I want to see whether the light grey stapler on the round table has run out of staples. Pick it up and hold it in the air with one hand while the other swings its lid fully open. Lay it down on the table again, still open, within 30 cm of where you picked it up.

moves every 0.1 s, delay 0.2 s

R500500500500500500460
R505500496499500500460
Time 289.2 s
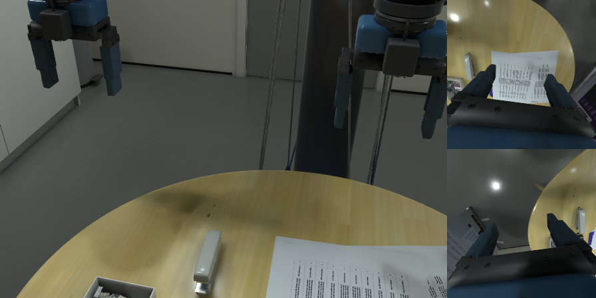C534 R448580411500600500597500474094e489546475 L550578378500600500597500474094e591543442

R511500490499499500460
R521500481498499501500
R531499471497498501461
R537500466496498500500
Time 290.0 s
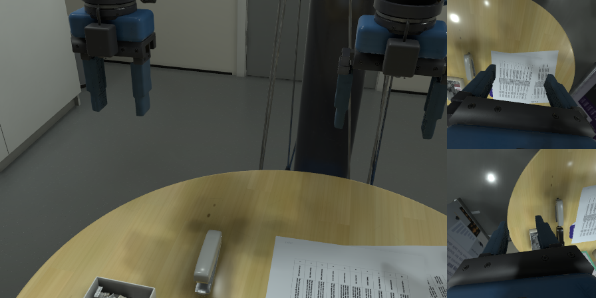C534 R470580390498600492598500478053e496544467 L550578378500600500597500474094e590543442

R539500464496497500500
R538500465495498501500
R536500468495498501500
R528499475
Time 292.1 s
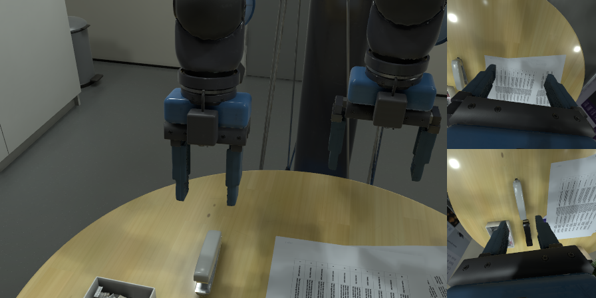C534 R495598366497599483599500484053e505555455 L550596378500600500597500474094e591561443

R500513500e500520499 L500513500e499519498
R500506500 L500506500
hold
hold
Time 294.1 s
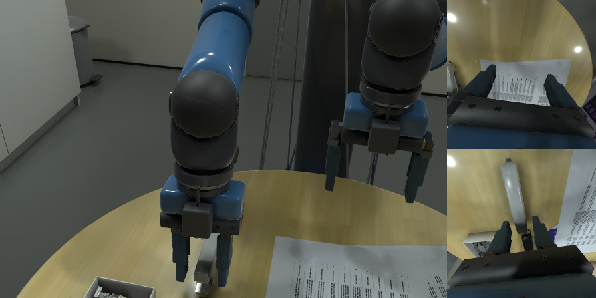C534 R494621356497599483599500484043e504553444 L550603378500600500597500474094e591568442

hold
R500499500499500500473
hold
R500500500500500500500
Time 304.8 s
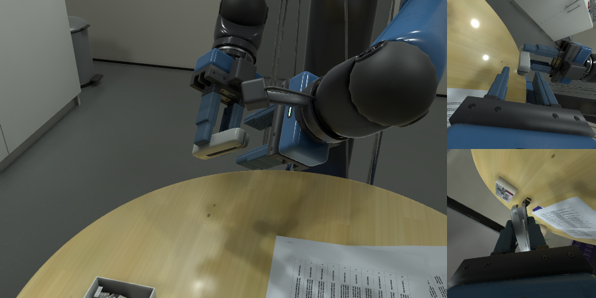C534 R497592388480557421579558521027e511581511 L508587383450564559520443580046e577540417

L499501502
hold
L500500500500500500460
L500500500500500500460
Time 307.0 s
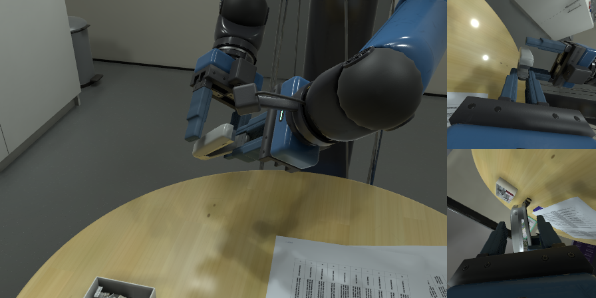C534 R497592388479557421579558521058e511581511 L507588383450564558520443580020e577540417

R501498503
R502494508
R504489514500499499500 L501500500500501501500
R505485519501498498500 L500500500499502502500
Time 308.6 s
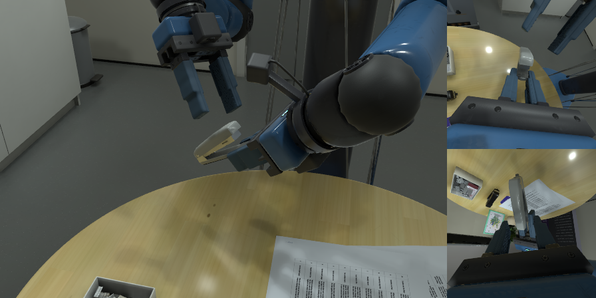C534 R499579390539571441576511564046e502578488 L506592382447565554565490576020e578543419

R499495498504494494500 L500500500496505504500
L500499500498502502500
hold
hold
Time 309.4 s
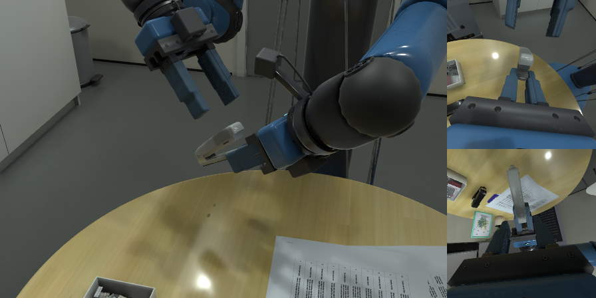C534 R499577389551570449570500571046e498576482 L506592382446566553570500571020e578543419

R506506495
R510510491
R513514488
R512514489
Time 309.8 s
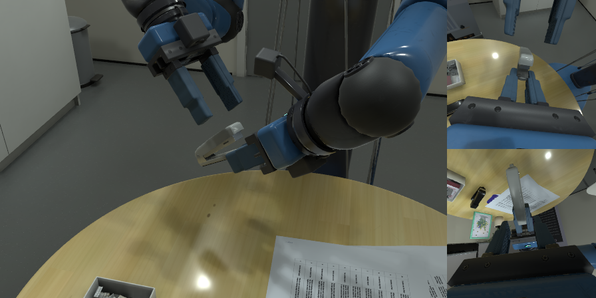C534 R501579387551570449570500571046e499576482 L506592382446566553570500571020e578543419

R508509493
R504504497
L500500501
R500500500
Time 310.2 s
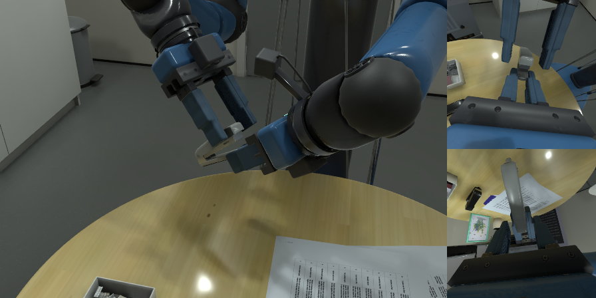C534 R505584383551570449570500571046e501576481 L506592382446566553570500571020e578543419

R500500500500500500460
R500500500500500500460
R500499500500500500460
hold
R500499500500500500464
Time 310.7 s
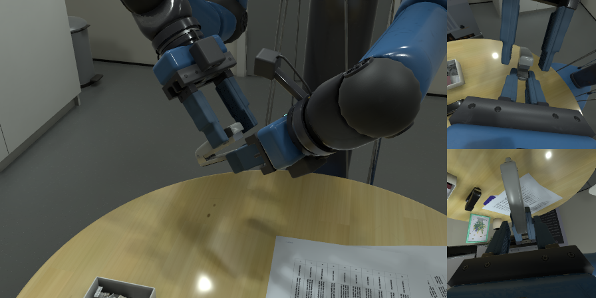C534 R505584383551570449570500571036e501576481 L506592382446566553570500571020e578544419

hold
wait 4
R500500501500500500509
hold
R499499501
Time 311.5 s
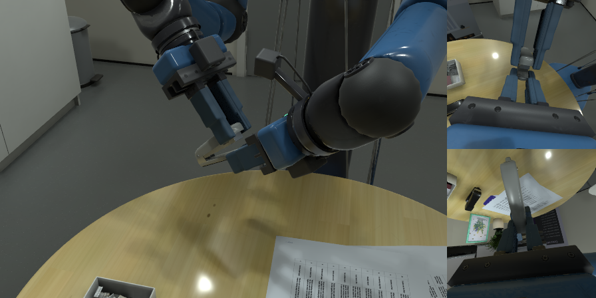C534 R505584383551570449570500571020e500576481 L506592382446566553570500571020e578544419

R498496502499500499500
R493493507498500499500
R487489513497500498500
R481488519497500497500
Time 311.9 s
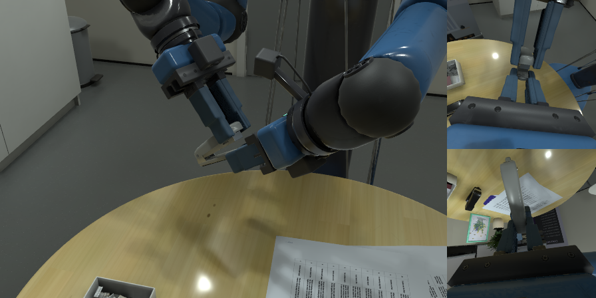C534 R504583384552568448571500571021e500576482 L506592382446565553571500571020e578544419

R477490523496500496500
R475495525496500496500
R474502526496500497500
R475510525497500498500
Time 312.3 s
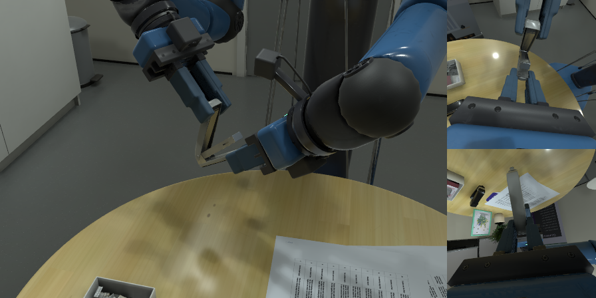C534 R494579394556561444571500571022e498578488 L506592382446566553570501571020e578544419

R477516523
R479523521
R482528517
R487533513
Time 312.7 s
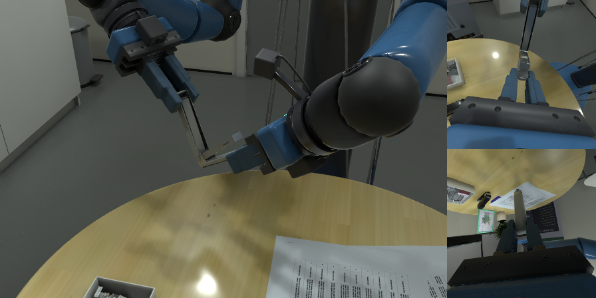C534 R484585404558558443571500571022e498579495 L506593382447566552571501571020e578544419

R492535508
R497536503
R501534499
R503528497
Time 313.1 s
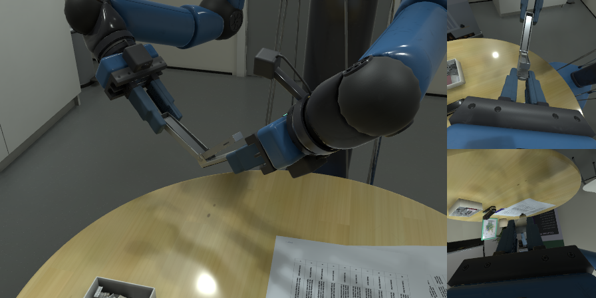C534 R480598408558558443571500571022e500580499 L506592382447566553571501571020e578543419

R504520496
R504512497
R502507498
R501503499
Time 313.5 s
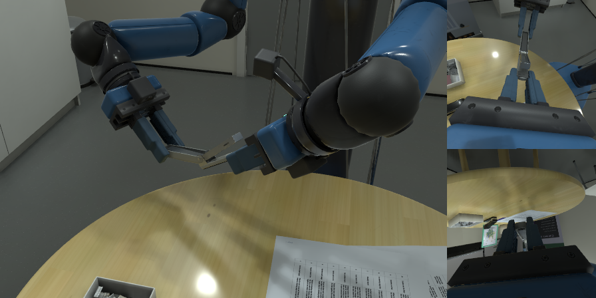C534 R481609407558558443571500571022e501580500 L506593382447567552570500571020e578544420

hold
R501500500501500500490
hold
R500500500
hold
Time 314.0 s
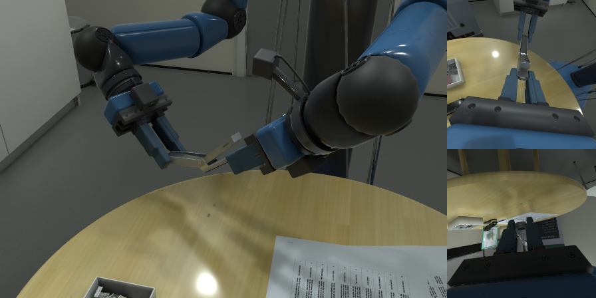C534 R481610407557558443571500571021e501580499 L506593382447567552570500571020e578544419

hold
hold
L500498500502500501527
hold
hold
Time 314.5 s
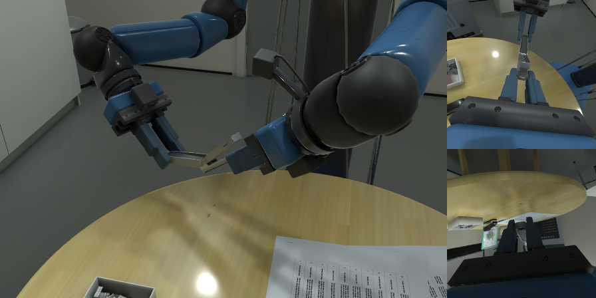C534 R481610407558558443571500571021e501580499 L506593382447567552570500571020e578543419

L501499501
hold
hold
L503498499
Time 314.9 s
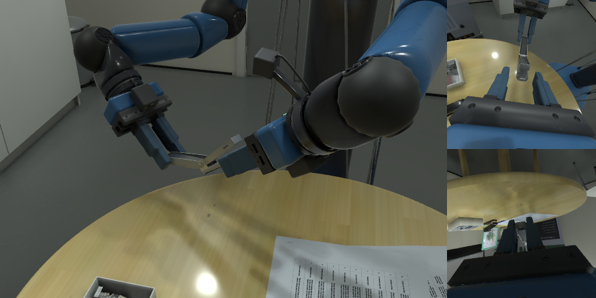C534 R481610407557559443571500571021e501580499 L506592382447566553570500571047e578543419

R500499500500500501500 L506493495
R501500500503500504500 L510487490
R501501500507500507500 L515481485
R501500499510501509500 L516482486
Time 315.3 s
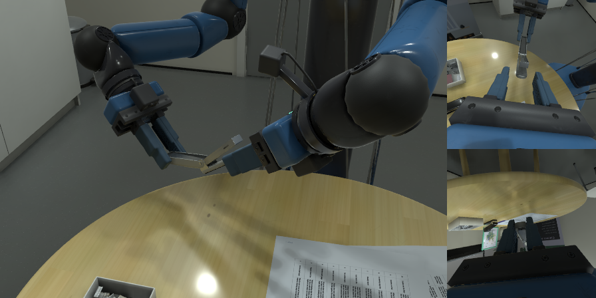C534 R481610407556562444571500571021e502580499 L508589380446565553570500571047e579542418

R501501499512501511500 L511487490
R501501500512501513500 L506493494
R500500500512501513500
R500500500513500512500
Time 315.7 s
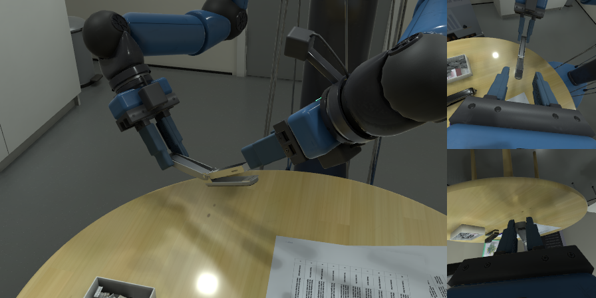C534 R482611406540581458572500570021e502580496 L514583375446565553570500571047e581540415

R501500500513500512500 L500499501
R501500500512501512500
R500500501512501512500
R500501501512501511500
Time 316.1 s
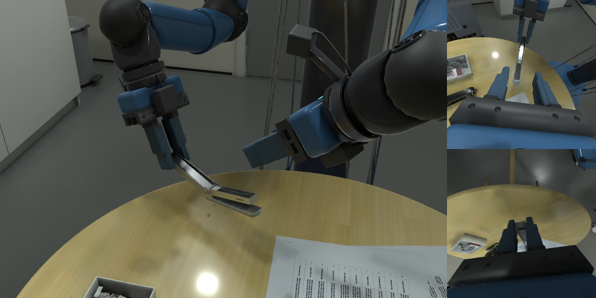C534 R482612406526593473572500569021e502579491 L514583375446565553570500571047e581540415

R500504500510500509500
R500508500506500506500
R500510500502500503500
R501510501
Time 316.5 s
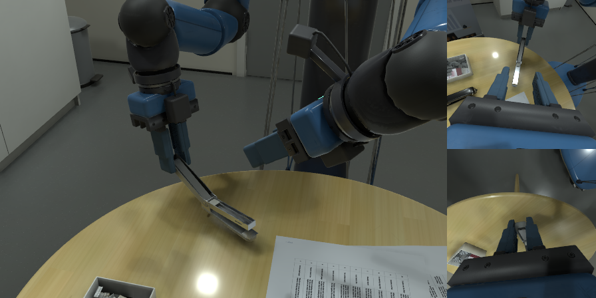C534 R482614406511599488573500568021e502577486 L514583375446565553570500571047e581540415

R501506501
R500503500
hold
hold
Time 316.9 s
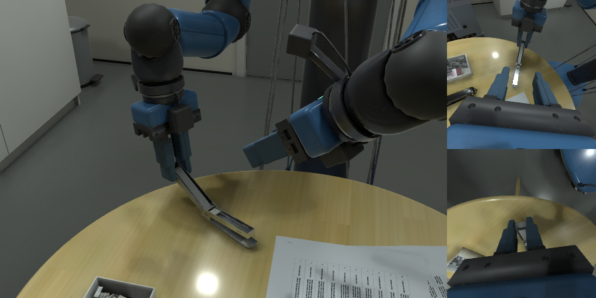C534 R482617406511599488573500569021e502578486 L514583375446565553570500571047e581540415

hold
R500500500500500500525
hold
hold
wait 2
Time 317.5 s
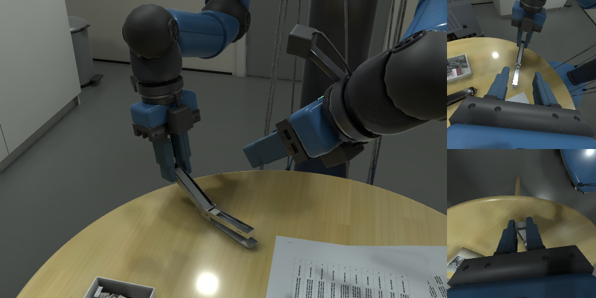C534 R482617406512599488573500569035e502578486 L514583375446565553570500571047e581540415

hold
R500496501
R499490502
R498482501498500501500
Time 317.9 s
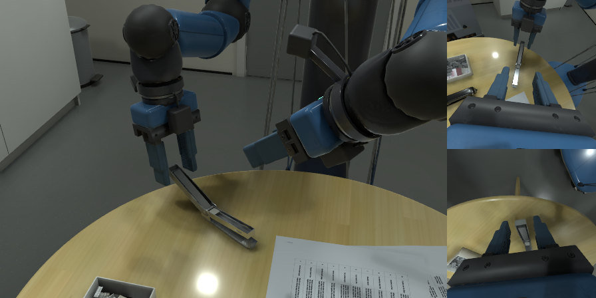C534 R482616407511599488573500569046e502578486 L514583375446565553570500571047e581540415

R497473501494500502500
R496469501489500503500
R496468500485500504500
R497472500485500504500
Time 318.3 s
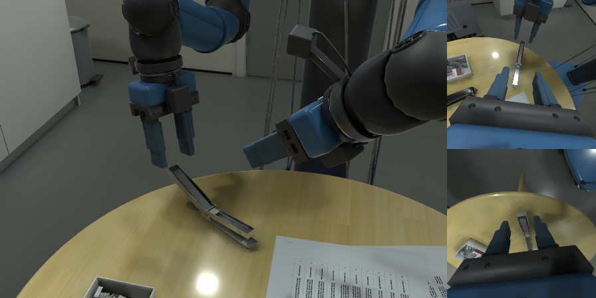C534 R481606407508597479573509568046e503578489 L514583375446565553570500571047e581540415

R498478499488500503500
R498486499492500502500
R499494499
R500499500499500500500
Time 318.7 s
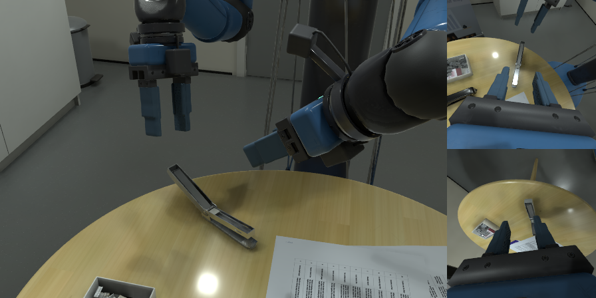C534 R479596407504592461572525565046e505580494 L514583375446565553570500571047e581540415

R500500500
hold
hold
hold
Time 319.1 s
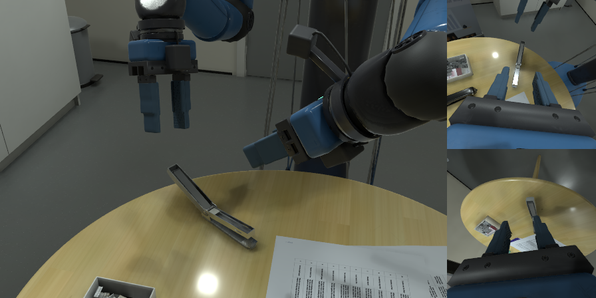C534 R479595407504592460572525565046e505580495 L514583375446565553570500571047e581540415

hold
hold
hold
hold
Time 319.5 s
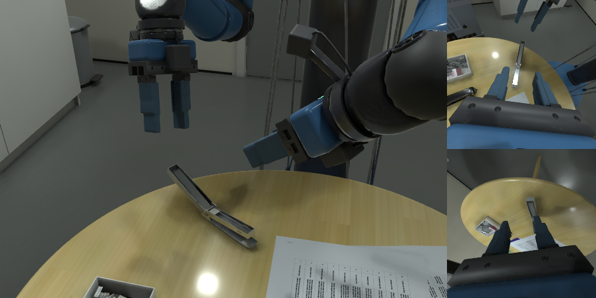C534 R479595407504592460572525565046e505580495 L514583375446565553570500571047e581540415

hold
hold
hold
hold
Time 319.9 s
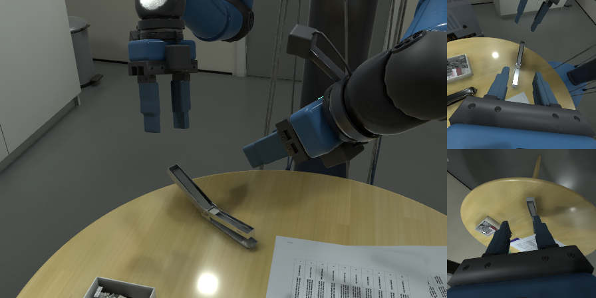C534 R479595407504592460572525565046e505580495 L514583375446565553570500571047e581540415

done
